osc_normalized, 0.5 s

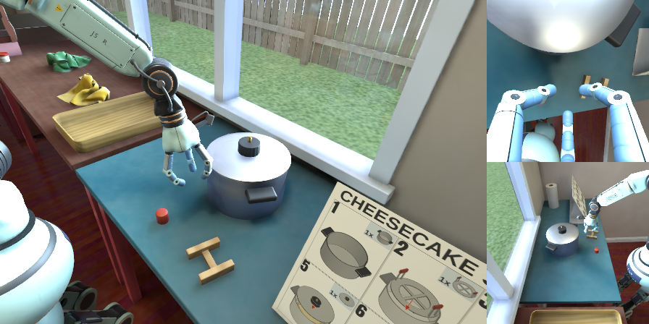R 271 -340 181, 7 -23 -97, -79 -61 9, 46, tips 0 -29 145, 25 15 145, -31 18 146. Base. Camera -197 -688 646, 74 33 -59, 45 -89 6

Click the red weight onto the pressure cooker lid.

[-0.195, 0.423, -0.380, -0.087, 0.399, 0.371, 0.30, 0.000, -0.065, 0.018, 0.082, 0.043, 0.024, -0.025, 0.020, 0.018, 0.000, 0.000, 0.000]
